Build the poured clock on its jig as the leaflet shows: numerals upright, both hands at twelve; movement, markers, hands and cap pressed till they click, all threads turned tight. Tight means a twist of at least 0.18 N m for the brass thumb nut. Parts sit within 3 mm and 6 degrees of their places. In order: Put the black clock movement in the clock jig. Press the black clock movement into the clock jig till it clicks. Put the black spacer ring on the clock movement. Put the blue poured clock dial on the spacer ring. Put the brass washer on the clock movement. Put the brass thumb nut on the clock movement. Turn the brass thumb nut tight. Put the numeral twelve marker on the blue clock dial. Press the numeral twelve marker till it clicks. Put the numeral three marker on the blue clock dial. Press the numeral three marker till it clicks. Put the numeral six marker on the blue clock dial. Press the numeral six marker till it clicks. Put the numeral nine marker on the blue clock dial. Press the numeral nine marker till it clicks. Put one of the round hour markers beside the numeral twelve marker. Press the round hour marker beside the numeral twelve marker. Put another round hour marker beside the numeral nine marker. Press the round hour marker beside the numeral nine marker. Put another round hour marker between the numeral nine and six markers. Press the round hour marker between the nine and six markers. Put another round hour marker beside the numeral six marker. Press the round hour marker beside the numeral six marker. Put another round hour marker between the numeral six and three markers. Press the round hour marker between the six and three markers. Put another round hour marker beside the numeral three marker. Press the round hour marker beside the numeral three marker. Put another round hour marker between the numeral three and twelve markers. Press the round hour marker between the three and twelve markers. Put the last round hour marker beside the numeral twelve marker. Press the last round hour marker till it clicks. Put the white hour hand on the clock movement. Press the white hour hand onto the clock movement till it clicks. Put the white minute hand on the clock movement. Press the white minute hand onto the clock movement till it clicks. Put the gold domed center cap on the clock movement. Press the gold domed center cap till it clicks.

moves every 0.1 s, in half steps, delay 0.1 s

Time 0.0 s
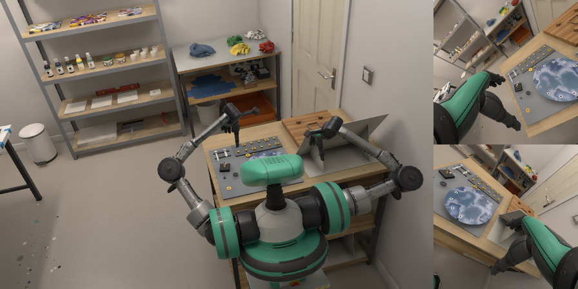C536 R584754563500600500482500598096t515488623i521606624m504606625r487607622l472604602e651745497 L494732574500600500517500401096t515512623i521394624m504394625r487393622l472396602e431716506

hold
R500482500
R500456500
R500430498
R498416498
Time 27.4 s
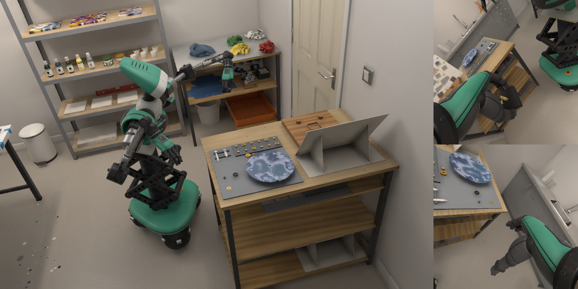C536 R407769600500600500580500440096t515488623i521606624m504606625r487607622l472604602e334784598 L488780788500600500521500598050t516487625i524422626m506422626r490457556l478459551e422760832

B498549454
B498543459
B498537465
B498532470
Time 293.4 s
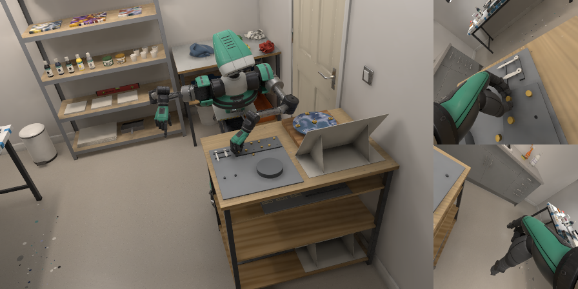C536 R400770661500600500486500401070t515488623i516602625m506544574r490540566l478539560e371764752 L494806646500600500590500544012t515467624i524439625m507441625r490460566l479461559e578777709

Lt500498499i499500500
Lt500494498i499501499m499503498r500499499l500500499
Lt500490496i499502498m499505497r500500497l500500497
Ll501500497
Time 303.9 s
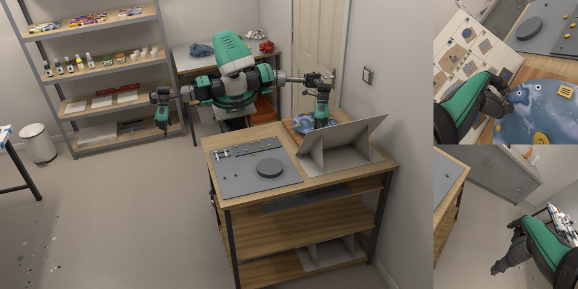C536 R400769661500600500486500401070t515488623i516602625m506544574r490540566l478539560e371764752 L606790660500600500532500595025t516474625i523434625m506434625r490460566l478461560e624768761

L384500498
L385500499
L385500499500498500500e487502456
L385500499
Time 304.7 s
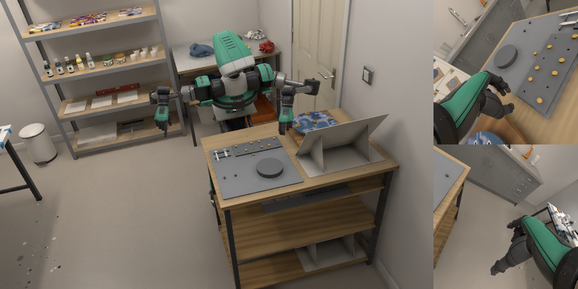C536 R400769661500600500486500401070t515488623i516602625m506544574r490540566l478539560e371764752 L557790660500600500532500595025t516474625i523434625m506434625r490460566l478461560e617771743

L385500499e454496430
L385500499
L385500499
L384500498
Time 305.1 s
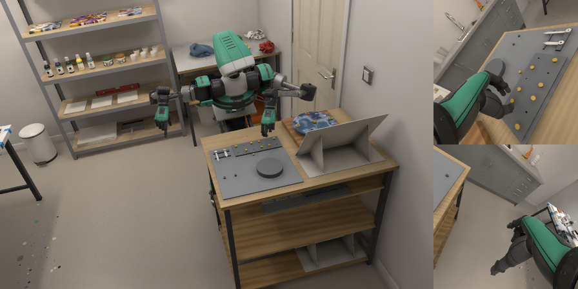C536 R400769661500600500486500401070t515488623i516602625m506544574r490540566l478539560e371764752 L533790660500600500532500595025t516474625i523434625m506434625r490460566l478461560e607771728

L386500497
L385500499
L388506498e418486448
L401526500
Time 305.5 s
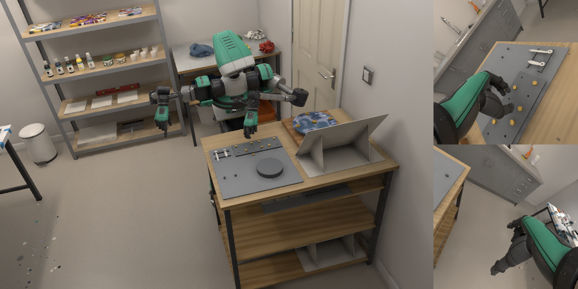C536 R400770661500600500486500401070t515488623i516602625m506544574r490540566l478539560e371764752 L506790660500600501532499595025t516474625i523434625m506434625r490460566l478461560e587769712

L420546500498500499500
L453556500
L483548499
L498528499
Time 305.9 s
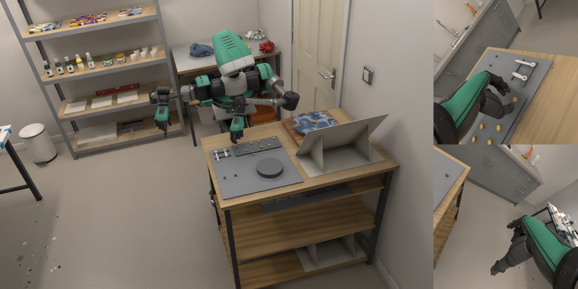C536 R399770661500600500486500401070t515488623i516602625m506544574r490540566l478539560e371763752 L492798660501600500532499595025t516474625i523434625m506434625r490460566l478461560e579772709

L502512501
hold
hold
hold
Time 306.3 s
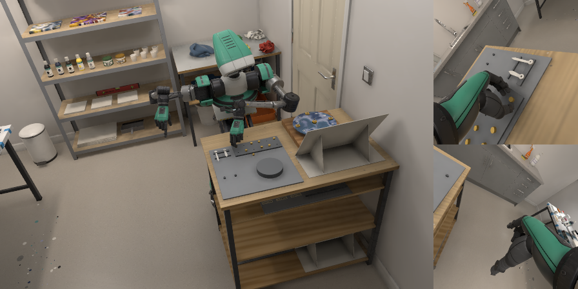C536 R400770661500600500486500401070t515488623i516602625m506544574r490540566l478539560e371763752 L492802660500600500532500595025t516474625i523434625m506434625r490460566l478461560e579774709

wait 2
L500502500
L500506500
L500510500
L500510500
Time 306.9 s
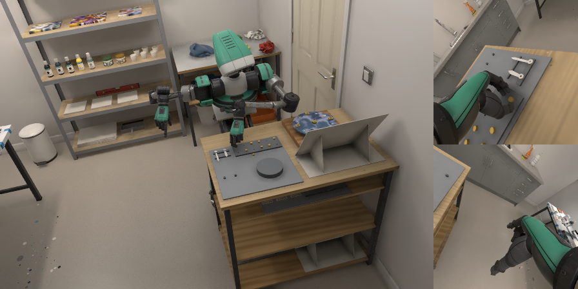C536 R400770661500600500486500401070t515488623i516602625m506544574r490540566l478539560e371764752 L492803660500600500532500595025t516474625i523434625m506434625r490460566l478461560e579774709

L500510500
L501510498
L501510498
L500510500
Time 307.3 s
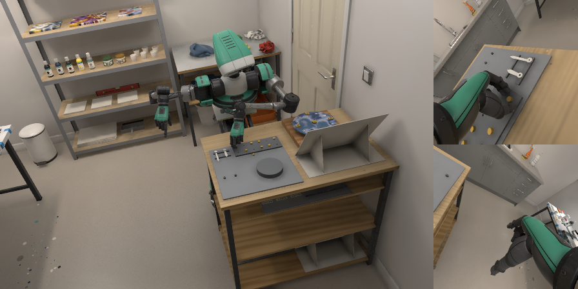C536 R400770661500600500486500401070t515488623i516602625m506544574r490540566l478539560e371764752 L492805660500600500532500595025t516474625i523434625m506434625r490460566l478461560e579775709

L500508500
L500508500
L500500500
Lt499499500
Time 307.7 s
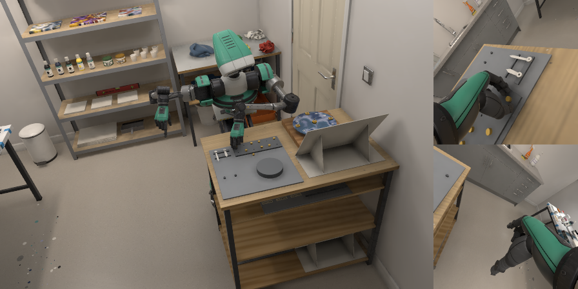C536 R400769662500600500486500401070t515488623i516602625m506544574r490540566l478539560e371763752 L492806660500600500532500595025t515474625i523434625m506434625r490460566l478461560e579776709

hold
hold
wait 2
Lt500495499i500503500m500503500
Lt500494500i500505500m500505500
